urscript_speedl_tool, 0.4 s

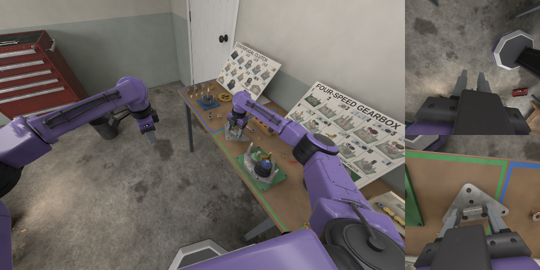R 177 606 555, 0 100 0, -68 0 74, 62. L -203 454 387, 0 100 0, 43 0 -90, 26. Base. Camera 632, 0 75 66, 100 0 0

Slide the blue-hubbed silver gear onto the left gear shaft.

speedl(in_tool([0.000, -0.001, 0.001, 0.00, 0.00, 0.00]), a=5) # right
rq_move(195) # right
speedl(in_tool([0.000, 0.000, 0.000, 0.00, 0.00, 0.00]), a=5) # left
rq_move(184) # left
set_base([0.000, 0.000, 0.000])
